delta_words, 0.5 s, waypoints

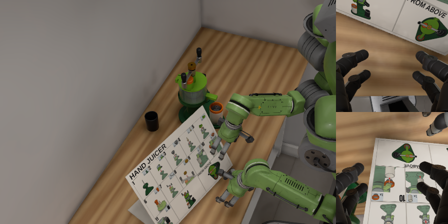R 103 1397 1090, -19 98 11, -57 -1 -82, 84, tips 19 -50 147, 18 50 146, -18 50 147, -18 -50 147. L 101 1485 950, -36 87 32, 39 -17 90, 72, tips 19 44 146, 18 -44 147, -18 -44 147, -18 43 147. Base. Camera 1572, -6 74 67, 100 8 0

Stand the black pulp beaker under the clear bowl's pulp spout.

R left 58 up 55 away 4 tipaway 2 cw 4 tipleft 1 open 1t500500500i500500500m500500500r500500500 L right 1 away 2 tipaway 0 open 1t500500500i500500500m500500500r500500500
